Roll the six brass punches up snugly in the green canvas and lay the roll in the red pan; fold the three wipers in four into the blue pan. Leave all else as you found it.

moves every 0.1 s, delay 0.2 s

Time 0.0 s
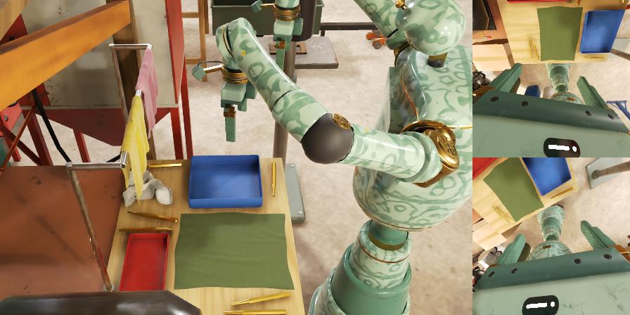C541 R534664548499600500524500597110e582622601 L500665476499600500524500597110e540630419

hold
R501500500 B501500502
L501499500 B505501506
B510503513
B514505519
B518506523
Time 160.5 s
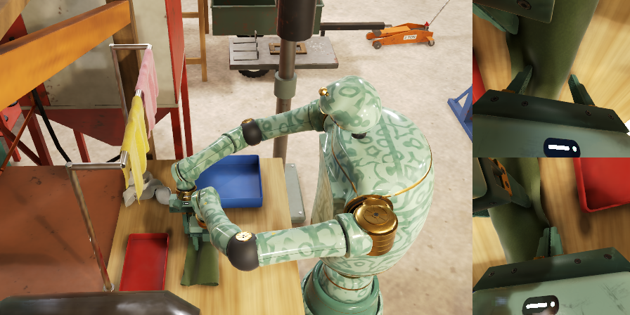C541 R459801506500593463400500500002e514750575 L478802491500600500600500500072e505724428

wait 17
L499500500500500500497
R499500500 L499500500500500500494
R498500500 L499499500
L499499500500500500497
R499500500 L499500500
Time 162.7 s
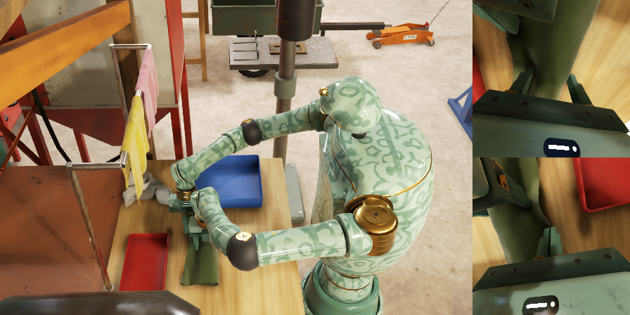C541 R459801506500593463400500500002e514750574 L477802491500600500600500500066e505725428

R498500500 L499500500500500500496
R498500500
R498500500 L498499500500500500497
R498500500
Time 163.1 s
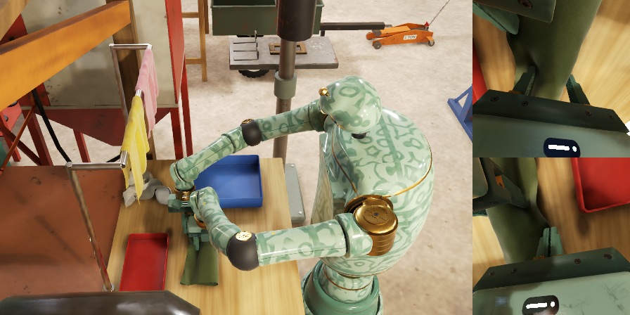C541 R458801506500593463400500500002e513750574 L476802491500600500600500500060e505725428

L498500500500500501497
R498500500 L498500500
L498500500
hold
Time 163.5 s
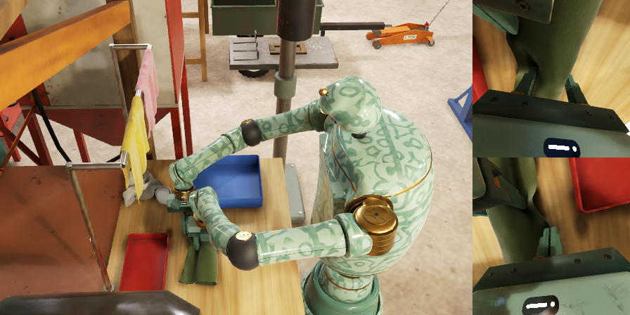C541 R457801506500593463400500500002e513750573 L476802491500600500600500500055e505725429

hold
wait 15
R499500500 L499500500500500500497
R498500500 L499500500500500500506
R497500500 L499500500
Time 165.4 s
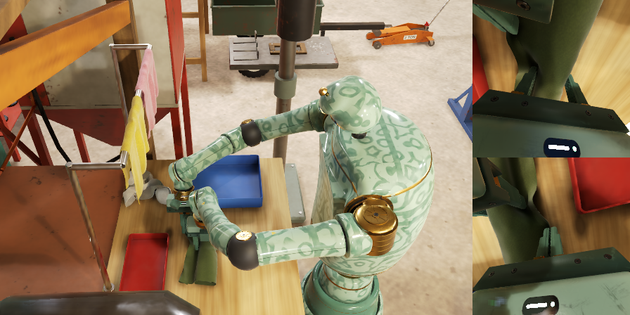C541 R457801506500593463400500500002e513750573 L475802491500600500600500500055e505725429

R497500500 L499500500500500500508
R498500499
R498500499 L499500500500500500507
R497500500
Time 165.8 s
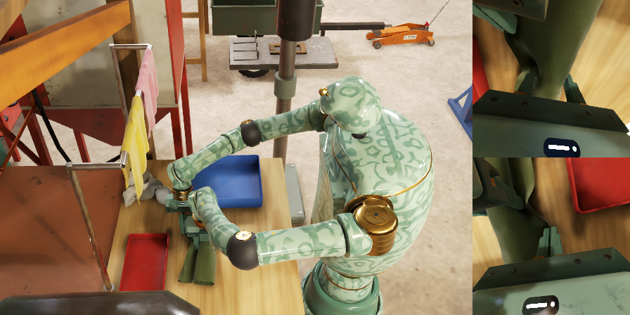C541 R456801506500593463400500500002e513749572 L475802491500600500600500500050e505725429

R497500500 L499500500500500500507
R497500500
R497500500 L499500499499500501505
R498500500 L498500499
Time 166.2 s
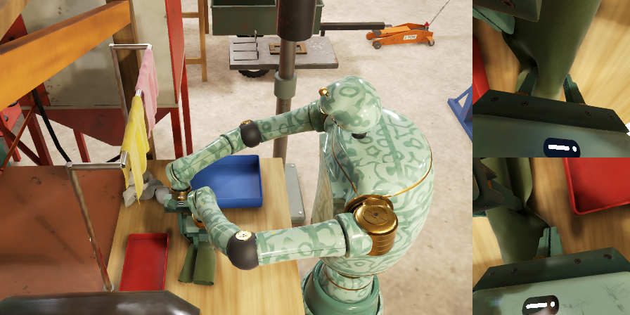C541 R455801506500593463400500500002e512749571 L475802491501600501600499500047e505725429

R498500500
R498500500 L499500500500500500500
L500500500
hold
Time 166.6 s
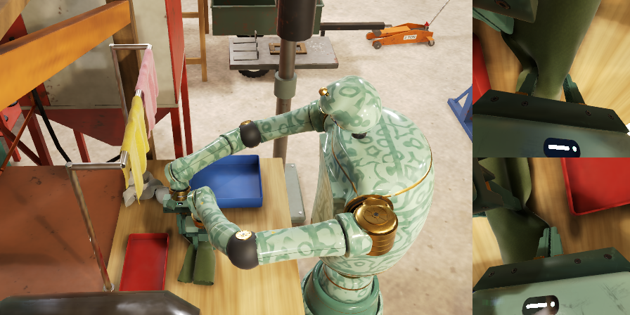C541 R454801506500593463400500500002e512749570 L474802491500600500600500500047e505725429

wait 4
L500501499
hold
hold
hold
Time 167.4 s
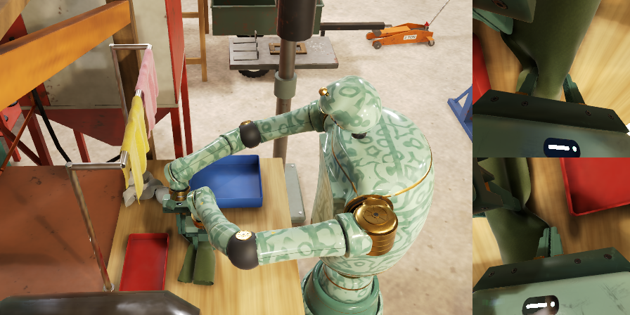C541 R454801506500593463400500500002e512749570 L474802491500600500600500500047e505725429

hold
hold
hold
hold
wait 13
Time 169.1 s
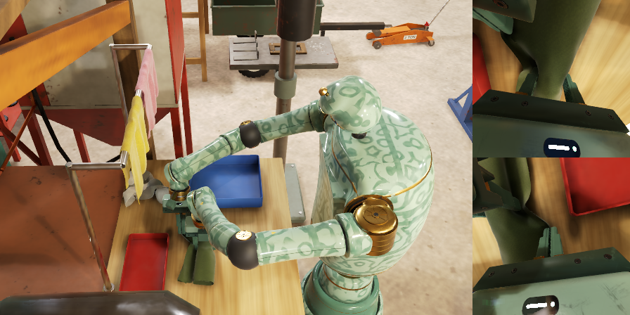C541 R454801506500593463400500500002e512749570 L474802491500600500600500500047e505725429

hold
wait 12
L500501499500500500510
hold
L500500500
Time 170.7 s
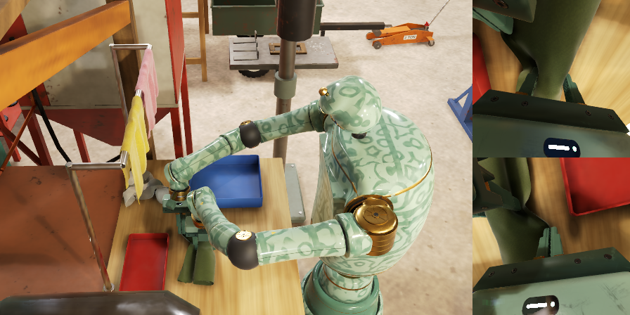C541 R454801506500593463400500500002e512749570 L474802491500600500600500500046e505725429

L501499501500500500490
hold
L500500500
hold
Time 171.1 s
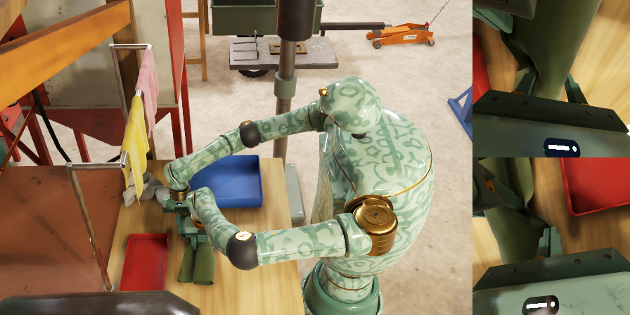C541 R454801506500593463400500500002e512749570 L474802491500600500600500500047e505725429

hold
hold
L500500500499500500503
L500501500
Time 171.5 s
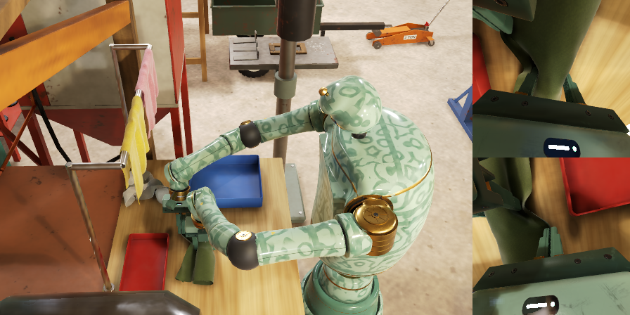C541 R454801506500593463400500500002e512749570 L474802491500600501600500500048e505725429

L501502500500501500497
L501503500
hold
hold
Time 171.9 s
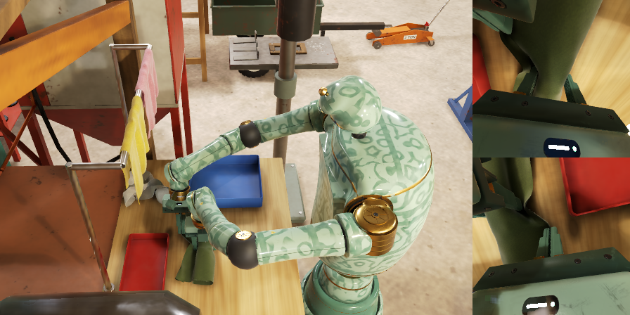C541 R454801506500593463400500500002e512749570 L474803491500600500600500499048e505726430

hold
hold
L500501500500500500497
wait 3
L501501499500499500495
hold
hold
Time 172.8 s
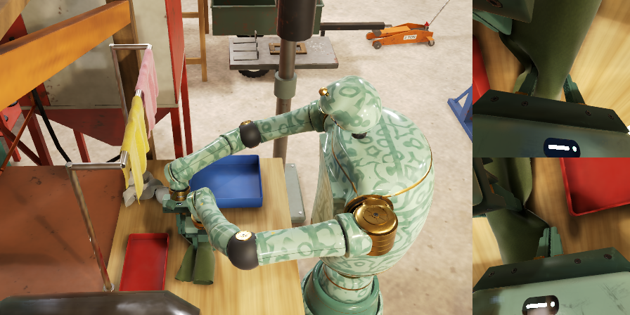C541 R454801506500593463400500500002e512749570 L474803491500600500600500499047e505726429

L500501500500500500490
hold
hold
hold
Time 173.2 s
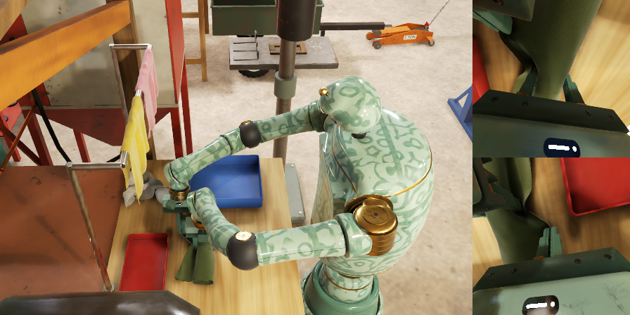C541 R454801506500593463400500500002e512749570 L474803491500600500600500500045e505726429

hold
hold
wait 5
R501500500500500500510
R502500500500500500514
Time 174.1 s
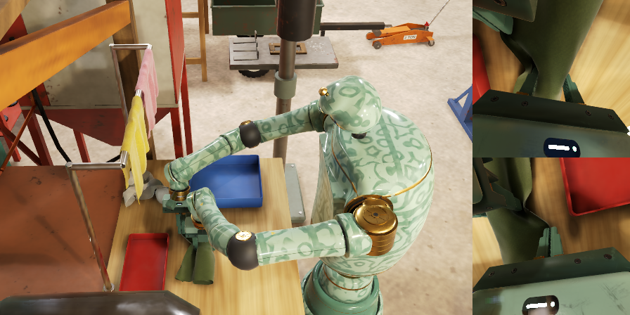C541 R454801506500593463400500500002e512749570 L474803491500600500600500500045e505726429

hold
R501499500
R501496501
R501491503500500500503
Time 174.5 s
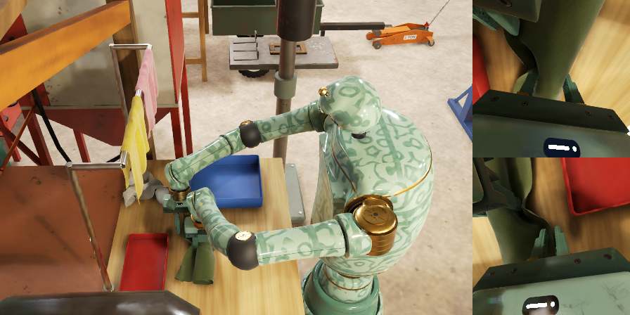C541 R454801506500593463400500500016e512749570 L474803491500600500600500500045e505726429

R501486504
R500482506
R500481507
R500483508499500500507
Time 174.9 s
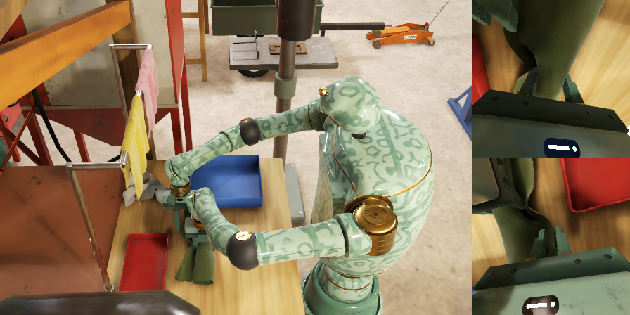C541 R454796508500593463400500500019e512747573 L474803491500600500600500500045e505726429

R501485509
R503486511499500500506
R505487512
R507488514499500500506
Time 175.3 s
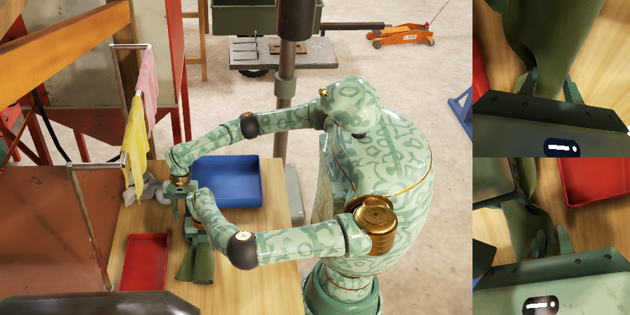C541 R455789512499592462400500500032e512744578 L474803491500600500600500500045e505726429

R509489516498500499500
R511490518498500499506
R512490520
R513490521499500500506
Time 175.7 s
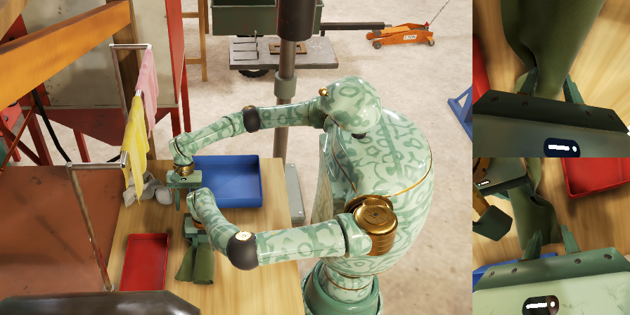C541 R459784519500592460400500501044e515743587 L474803491500600500600500500045e505726429

R514490523498500500500
R514492522
R509495513
R503499504
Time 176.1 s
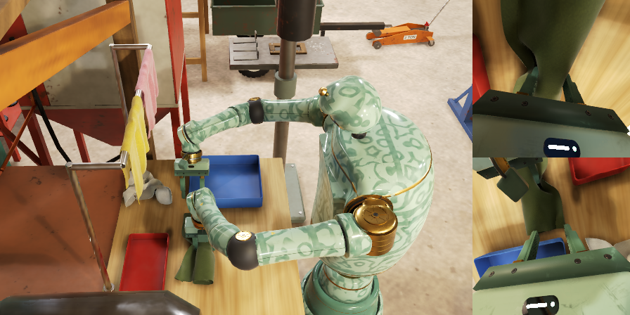C541 R465780530499591458400499501050e520742598 L474803491500600500600500500045e505726429

R501500500
hold
hold
L501501499
L501500499
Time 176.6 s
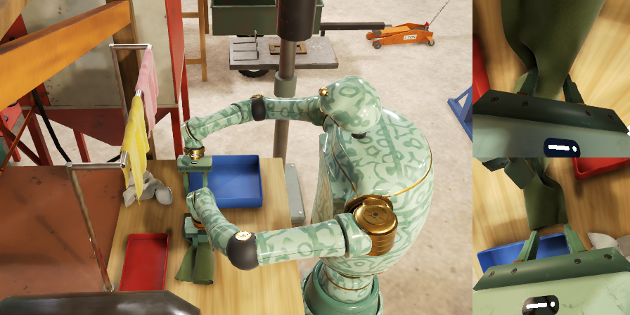C541 R465780530499591458400500501050e521742600 L474803491500600500600500500045e505726429

L501498499
L500497499
L500496499
L500495498
L500496498
L500496499500500500490
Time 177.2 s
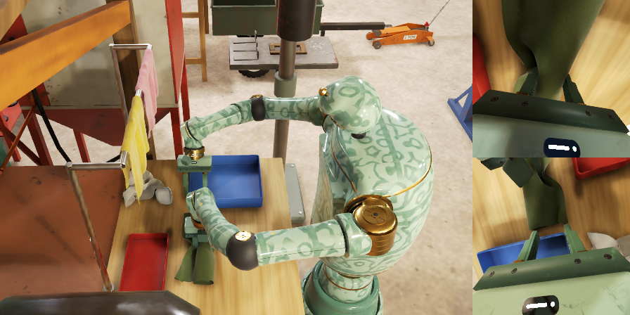C541 R465780530499591458400500501050e521742600 L474802491500600500600500500044e505725429

L500494499
L500493499
L500493498
L500493498
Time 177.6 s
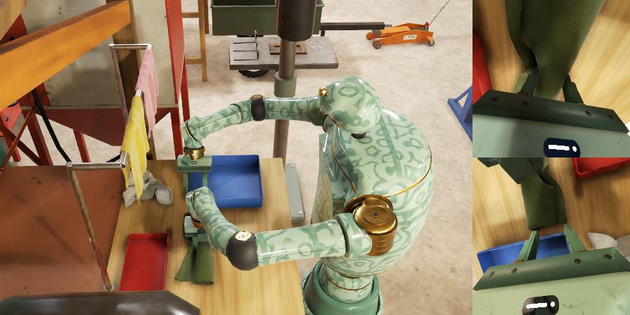C541 R465780530499591458400500501050e521742600 L474801490500600500600500500043e505724428

L501493499499501500490
L501493499500501500490
L501496500500500500490
L501499500500500500490
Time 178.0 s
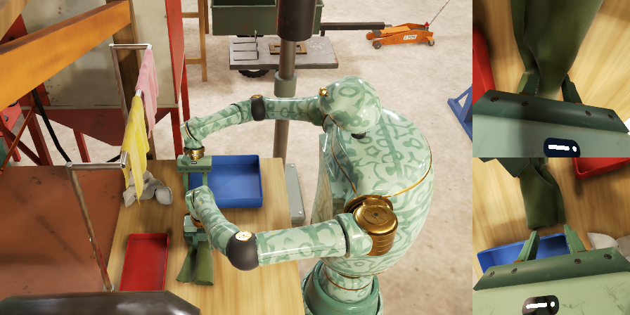C541 R465780530499591458400500501050e521742599 L474799490500600500600500499034e505723427

L500500500500500500490
L500500500500500500490
L501501500500500500490
L501501500500500500490
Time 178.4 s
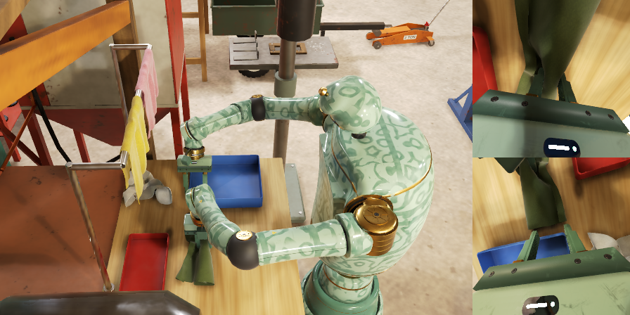C541 R465780530499591458400500501050e521742599 L474798490500600500600500499026e505722427

L501501500500500500490
hold
hold
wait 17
L500499499
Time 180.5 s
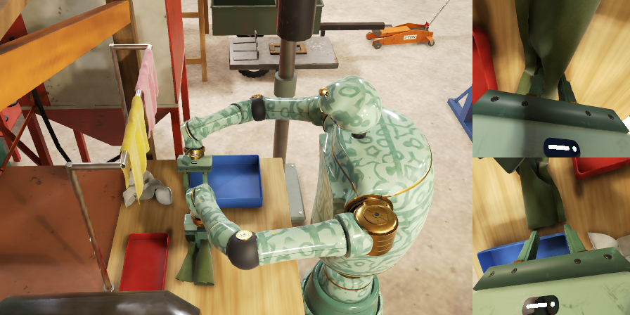C541 R465780530499591458400500501050e521742599 L474798490500600500600500499026e505722427

L500497499
L501496499
L501495499
L500494499
L500493499
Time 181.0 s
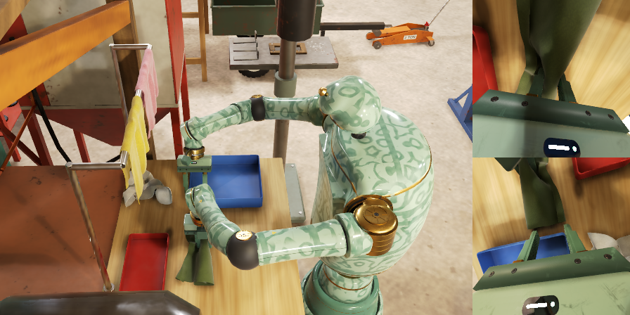C541 R465780530500591458400500501050e521742600 L474797489500600500600500499025e505722427

L500493499500500500490
L501493500500500500490
L501492500500500501490
L501494499500500500491
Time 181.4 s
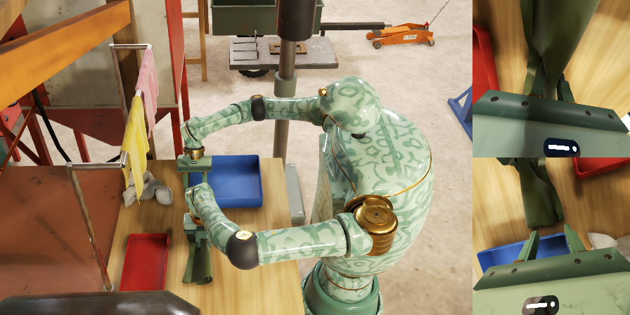C541 R465780530500591458400500501050e521742600 L474796489500600500600500499019e505721427

L501495500500500500491
L501495500500500500492
hold
hold
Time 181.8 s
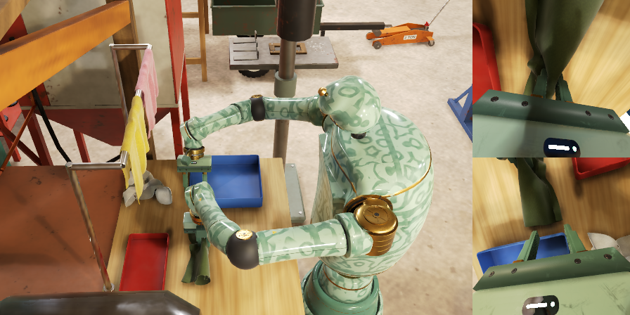C541 R465780530500591458400500501050e521742600 L474795489500600500600500499016e505720426

hold
hold
hold
hold
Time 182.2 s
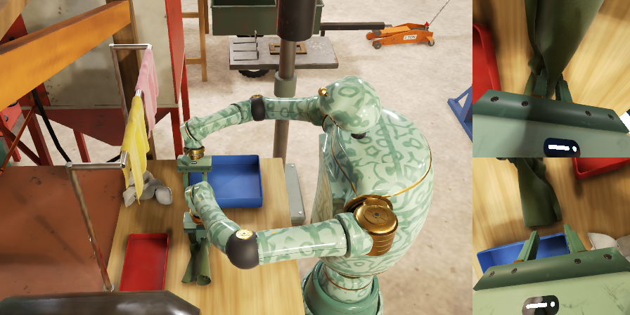C541 R465780530500591458400500501050e521742600 L474795489500600500600500499016e505720426

hold
hold
hold
hold
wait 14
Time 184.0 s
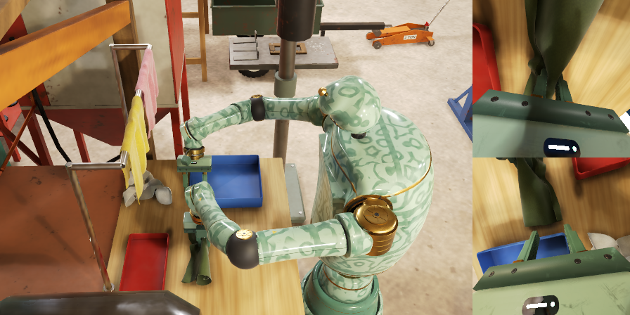C541 R465780530500591458400500501050e521742599 L474795489500600500600500499016e505720426

hold
hold
hold
hold
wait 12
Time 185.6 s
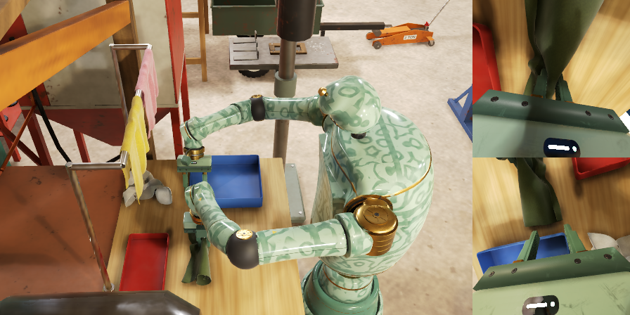C541 R465780530500591458400500501050e521742599 L474795489500600500600500499016e505720426

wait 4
R503499496 L500493498
R505500492 L500489496
R506500491 L499487494
R506500491 L499488494
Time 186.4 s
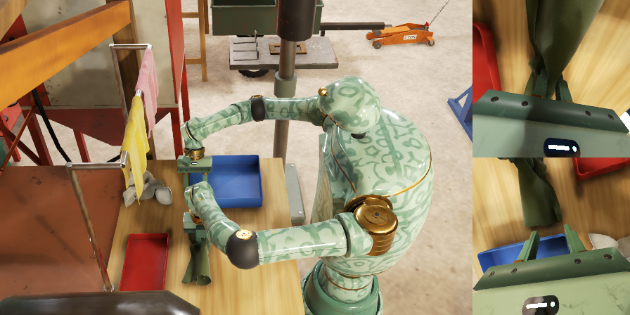C541 R466780528500591458400500501050e521742599 L473793488501600500600499499016e505720425

R506500491 L499486493
R506500491 L499486492
R506500491 L498488490
R506500491 L498490490
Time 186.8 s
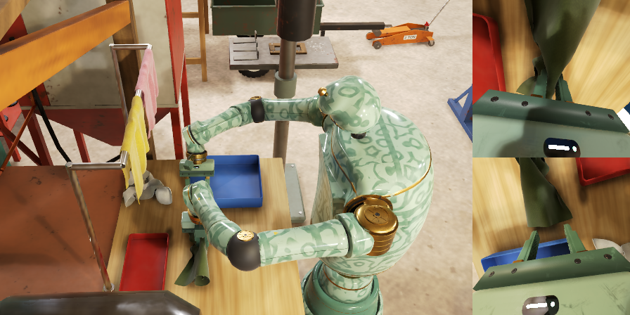C541 R468781524500591458400500501050e520743598 L472790485500600500600500499016e505717422

R506500491 L498491489
R506500491 L498491488
R505500491 L497491486e503493490
R505500491 L497491484e503494489
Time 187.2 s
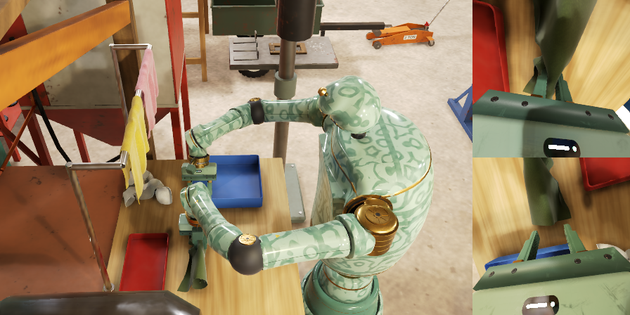C541 R470781520500591458400500501050e519744596 L471788480500600500600500499016e506716418

R506500491 L497491483e504496487
R506500491 L496491482e505496486
R506500491 L496491482e505496487
R506500492 L496492481e505497487
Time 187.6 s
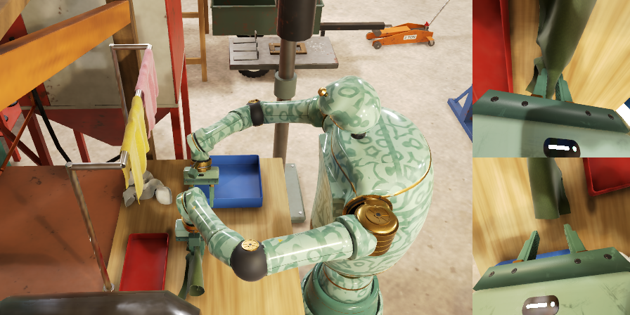C541 R472782516500591458400500501050e519744594 L469786472500600500600500499016e508715413

R506500492 L496492480e506497486
R506500491 L496492479e506497486
R506500491 L495492477e506498486
R505500492 L495493477e506498487
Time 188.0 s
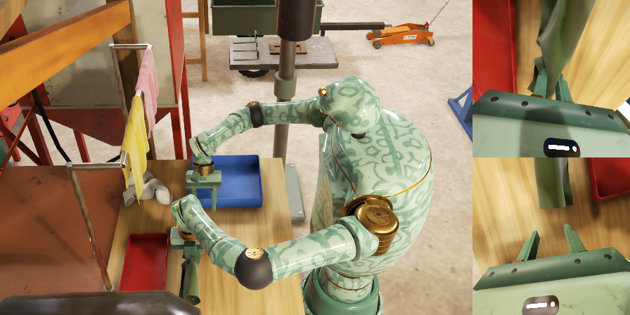C541 R474782512500591458400500501050e518745593 L466784462500600500600500499016e510714407

R503499495 L497494487e505498491
L500495497e501498498
R502499501 Le500498500
hold
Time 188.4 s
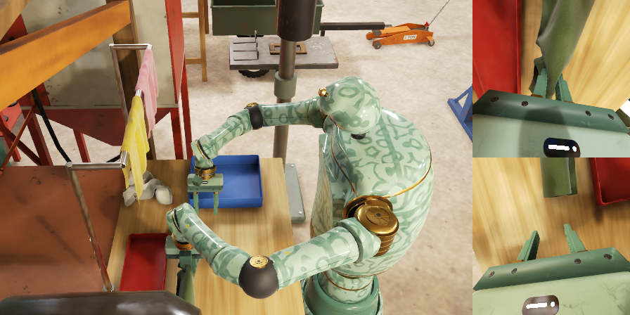C541 R475782510500591458400500501050e517745591 L465783457500600500600500499016e512714404

hold
hold
L502495500
hold
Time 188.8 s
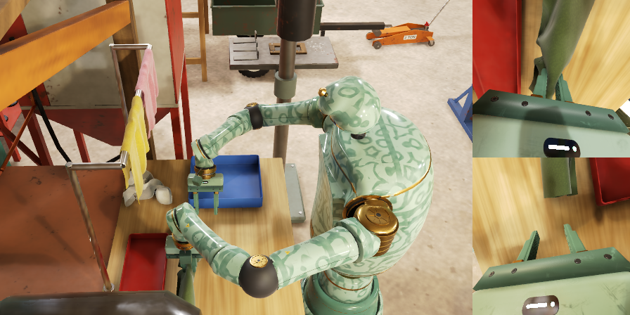C541 R475782510500591458400500501050e517745591 L465783457500600500600500499016e512714404

hold
R502499500
L502495501
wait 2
L501495500
hold
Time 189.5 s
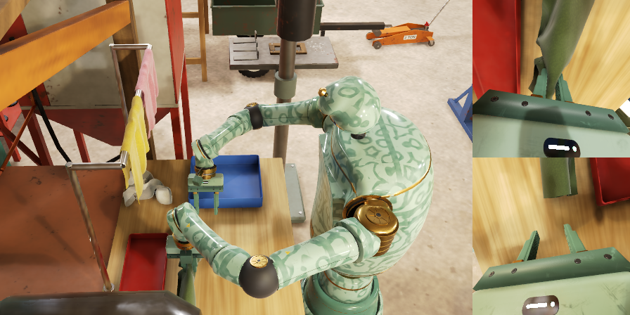C541 R475782510500591458400500501050e517745591 L465783457500600500600500499016e512714403

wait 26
R498499501499501500500 L496492500501500504500
R495498502499503500500 L491490499501500507500
R495498503499503500500 L488489498500500508500
R495498503499503501500 L488490499500500508500
R494498503499503501500 L488491500500500508500
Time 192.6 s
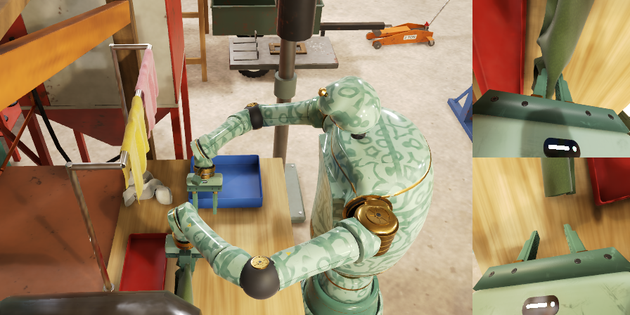C541 R473782511499590457400500504050e517745592 L461781457493600500600507499016e513714402

R494498502499503500500 L487493499500500508500
R494498502499504500500 L486494499500500508500
R494498502500504501500 L486495499500500508500
R495498503500503501500 L485495500500500507500e499500502
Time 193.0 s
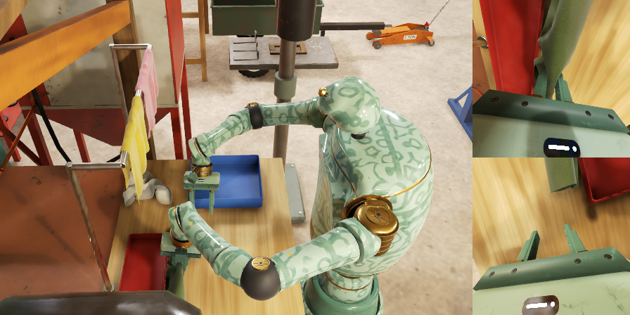C541 R470782512496590456400500509050e518745592 L455780456481598500598519499016e513714402

R495498503499503500500 L484495500500500507500e498500504
R494498503499503500500 L483495499500500508500e498501503
R495498502499503500500 L484495499500500508500e498501503
R495498502499503501500 L484496499500500508500e498501503
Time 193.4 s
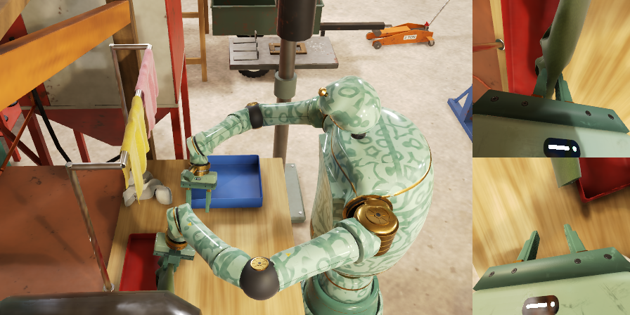C541 R467781513494589455401500513050e518745592 L448780456473596500596527499016e512715403

R495498503499503501500 L485495500500500508500
R494499503499504500500 L487496500500500506500
R494498502499504500500 L487496500
R495497502499503501500 L487497500500500502500
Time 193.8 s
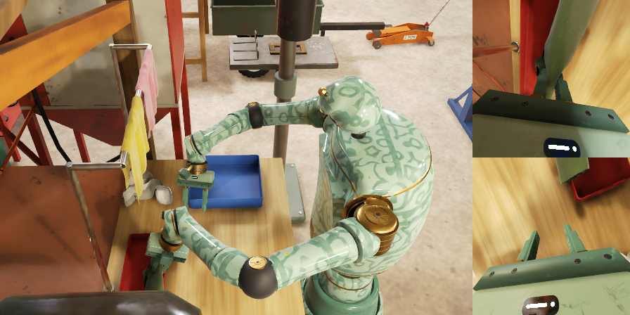C541 R464781514491589454402500519050e518745592 L440781456463593500593537500016e511717405

R495498503500503501500 L488498500500500503500
R495498503500503500500 L490499501500500503500
R495498502499503500500 L491499500500500503500
R495498502499503501500 L493500500
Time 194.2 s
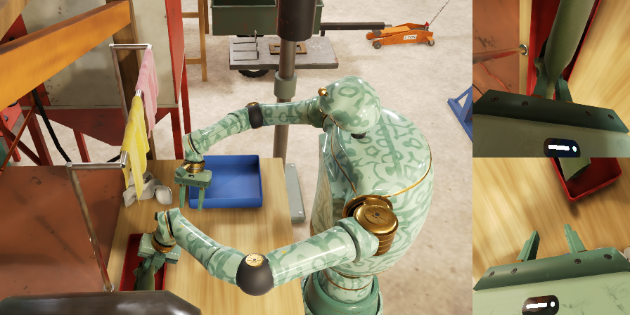C541 R461781515489588454403500523050e517745592 L435782456461592500592539500016e510719409

R495498503499503501500 L495501500
R494498503499504500500 L496502500
R494498503499504500500 L496502500
R495498502499503501500 L497503501
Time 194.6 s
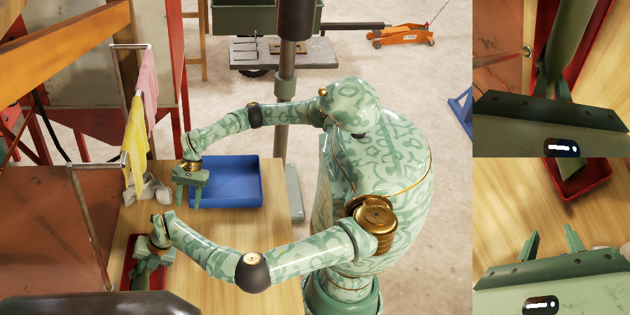C541 R458780516486587453404500528050e517745592 L431784456460592500592540500016e509721411

R495498502499503501500 L498503501
R495498503499503500500 L498502500500500500500
R495497503500503500500 L498501500
L498501500500500500500
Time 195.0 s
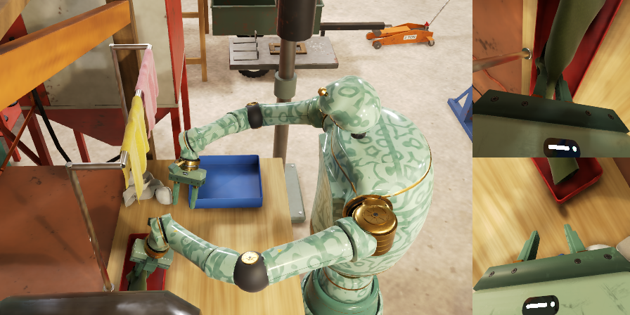C541 R455780517484587453405500533050e517745591 L429788456460592500592540500016e508724413

R500499500 L499502500500500499500
L499501500
R502499500 L500501501500500500500
L500498501
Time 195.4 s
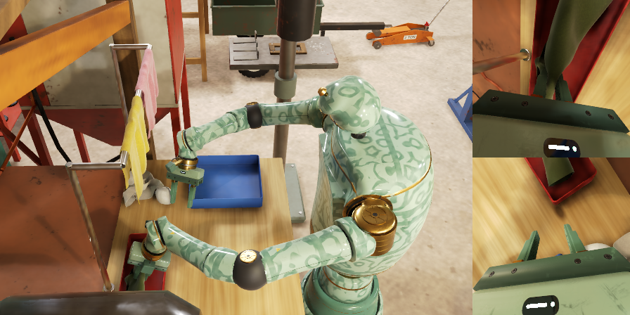C541 R454780517483587453406500534050e517744591 L428791456462593500593538499016e508725416

hold
hold
hold
hold
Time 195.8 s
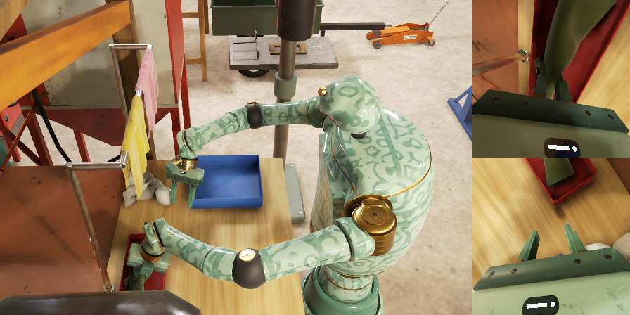C541 R454780517483587453406500535050e517744591 L427792456463593500593537499016e507726417

hold
L501494500
hold
hold
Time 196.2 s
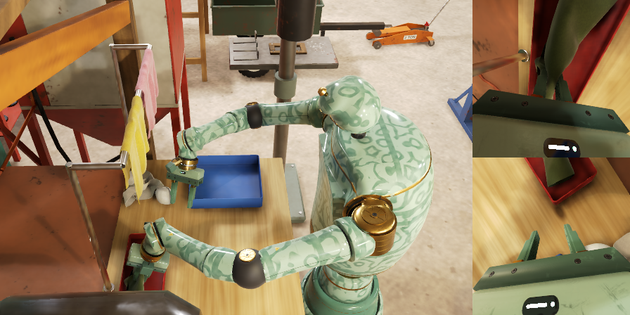C541 R454780517483587453406500534050e517744591 L427792456463593500593537499016e507726417

hold
L501497501
L501499501
L500500500
L499499500
